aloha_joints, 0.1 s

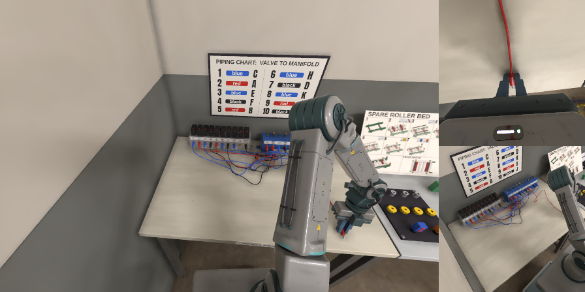R joints 10 47 -50 119 41 44 105, 302 -322 14, -20 4 -98, -19 -98 0, 12. Torso joints 508. Base. Camera 7 148 707, 75 -2 -66, -2 -100 0
[0.166, 0.827, -0.876, 2.076, 0.708, 0.770, 1.838, 0.11, 0.508, 0.000, 0.000, 0.000]

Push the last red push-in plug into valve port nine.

[0.132, 0.794, -0.900, 2.086, 0.675, 0.783, 1.836, 0.00, 0.508, 0.000, 0.000, 0.000]
